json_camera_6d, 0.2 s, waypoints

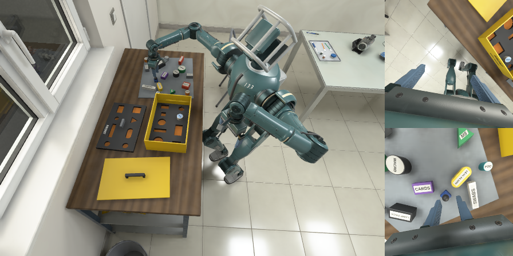R -252 -379 1487, -3 58 81, -25 78 -57, 36. L 161 31 945, -4 57 82, -49 -73 48, 110. Base. Camera 1107, 4 -57 -82
{"right": {"position": [-0.252, -0.379, 1.487], "rotation": [0.967, 0.224, -0.119, -0.251, 0.781, -0.571], "gripper": 0.036}, "left": {"position": [0.161, 0.031, 0.945], "rotation": [-0.870, 0.382, -0.313, -0.492, -0.725, 0.482], "gripper": 0.110}, "base": [0.000, 0.000, 0.000]}

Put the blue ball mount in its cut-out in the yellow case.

{"right": {"position": [-0.260, -0.381, 1.507], "rotation": [0.967, 0.226, -0.116, -0.251, 0.783, -0.569], "gripper": 0.036}, "left": {"position": [0.161, 0.031, 0.945], "rotation": [-0.870, 0.382, -0.313, -0.492, -0.725, 0.483], "gripper": 0.110}, "base": [0.000, 0.000, 0.000]}
